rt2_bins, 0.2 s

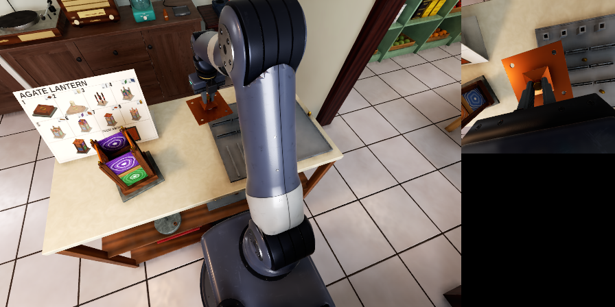R 587 18 233, 18 2 -98, 13 -99 1, 17. Base. Camera 8 130 757, 52 -18 -84, -33 -94 0

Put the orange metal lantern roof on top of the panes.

0 121 164 139 129 128 130 254 128 128 128
